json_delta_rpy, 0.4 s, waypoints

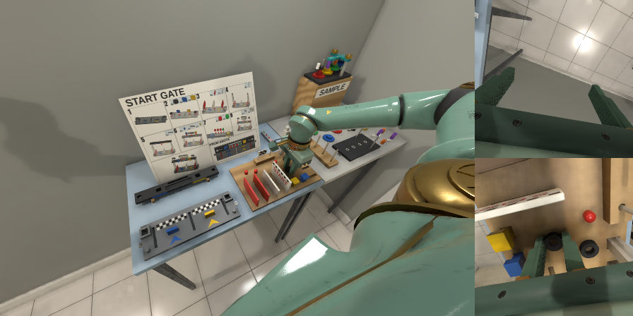R 372 -437 25, 0 0 -100, 99 -17 0, 25. L 474 338 250, 0 0 -100, 0 100 0, 110. Base. Camera 156 -46 529, 54 -39 -74, -58 -81 0

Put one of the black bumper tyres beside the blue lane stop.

{"right": {"position": {"x": 0.1, "y": 6.6, "z": 30.4}, "grip": 0.00}, "left": {"position": {"x": -0.1, "y": 0.0, "z": 0.0}}}
